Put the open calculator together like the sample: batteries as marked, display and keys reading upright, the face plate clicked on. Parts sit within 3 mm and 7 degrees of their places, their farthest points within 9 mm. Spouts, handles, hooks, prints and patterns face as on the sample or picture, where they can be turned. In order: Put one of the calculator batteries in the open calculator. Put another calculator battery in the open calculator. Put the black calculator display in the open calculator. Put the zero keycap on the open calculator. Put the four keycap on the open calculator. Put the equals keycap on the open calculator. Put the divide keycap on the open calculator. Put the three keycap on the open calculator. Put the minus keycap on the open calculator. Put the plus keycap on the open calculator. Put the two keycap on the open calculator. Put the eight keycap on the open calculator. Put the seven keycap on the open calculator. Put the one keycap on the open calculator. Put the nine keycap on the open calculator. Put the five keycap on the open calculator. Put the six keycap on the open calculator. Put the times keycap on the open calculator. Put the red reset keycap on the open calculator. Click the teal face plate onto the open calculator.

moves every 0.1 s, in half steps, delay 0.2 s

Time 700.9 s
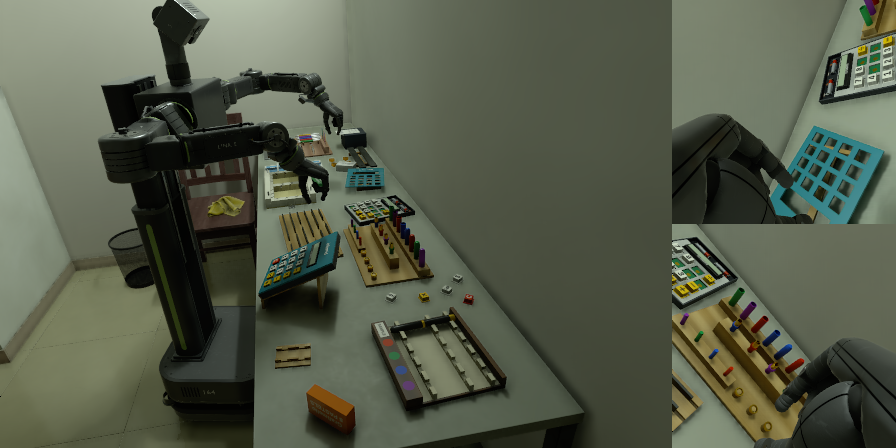C527 R481602488500600500593500537014t513521605i513558606m506536562r492533555l482533550e394555444 L491603647500600499412500548013t512479604i513443606m506464562r492466555l482468550e409559700

B513445500
B514441500
B514436501
B514433501
B515431500
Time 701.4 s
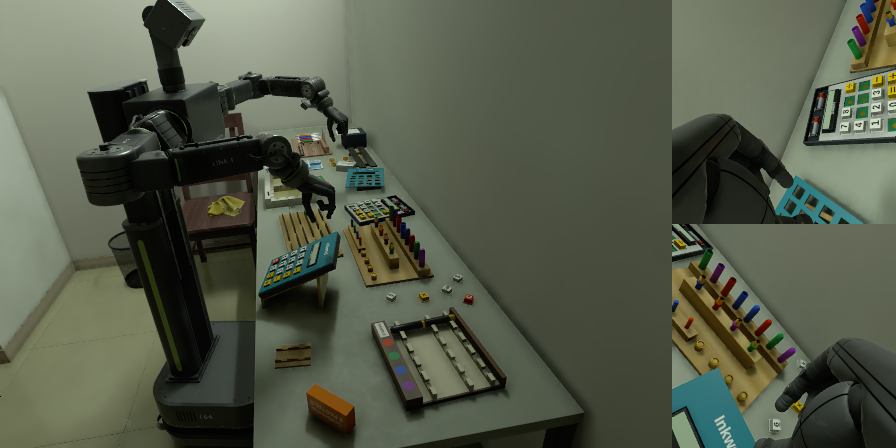C527 R485602461500600500593500537014t513521605i513558606m506536562r492533555l482533550e398555414 L496603620500600499412500548013t512479604i513443606m506464562r492466555l482468550e413559670

B516429500
B516428500
B516427500
B516427500
B517428501
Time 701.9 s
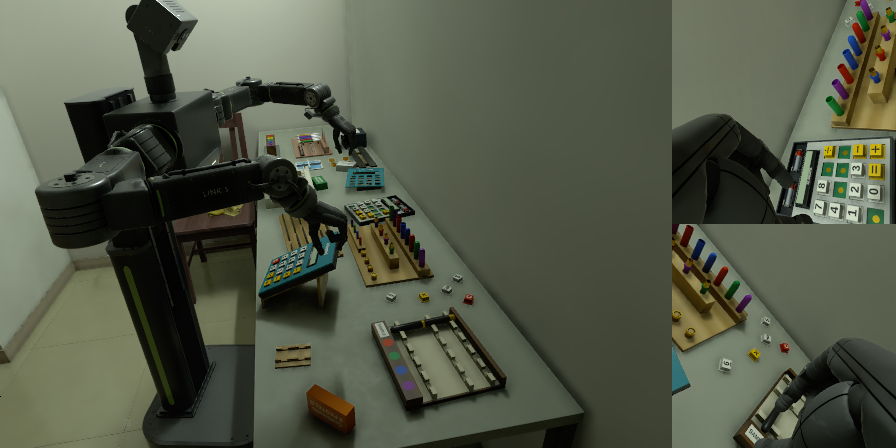C527 R492602420500600500593500537014t513521605i513558606m506536562r492533555l482533550e404555376 L502603579500600500412500548013t512479604i513443606m506464562r492466555l482468550e419559632

B516429500
B515431500
B515433500
B514437501
B513440500
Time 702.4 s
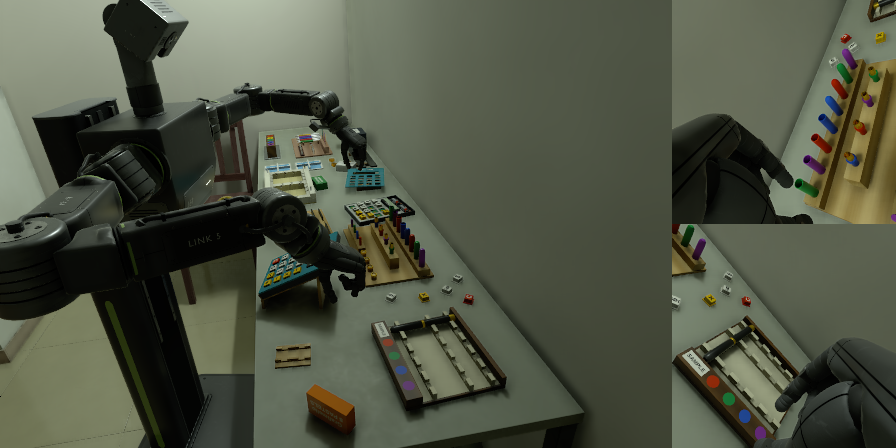C527 R498602382500600500593500537014t513521605i513558606m506536562r492533555l482533550e411555339 L508602541500600500412500548013t512479604i513443606m506464562r492466555l482468550e425559594

B512444500
B512449500
B511454500
B509460500
B507466500
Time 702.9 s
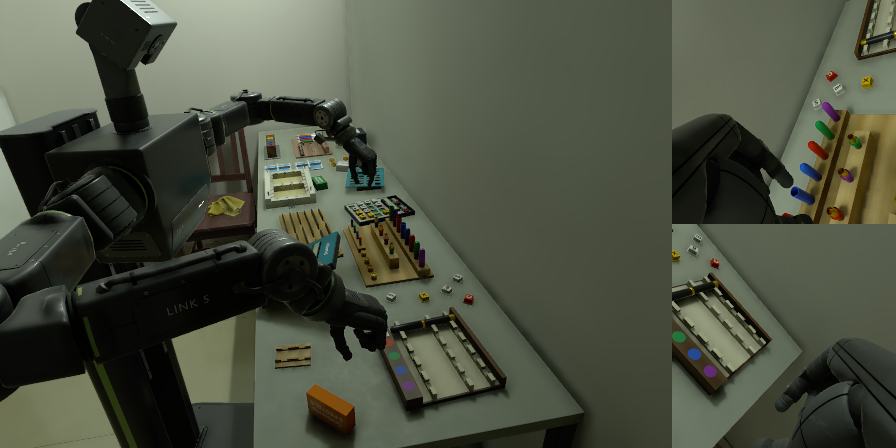C527 R503602355500600500593500537014t513521605i513558606m506536562r492533555l482533550e415555310 L512602514500600500412500548013t512479604i513443606m506464562r492466555l482468550e430559565

B506472500
B505478500
B504484500
B502491500
hold
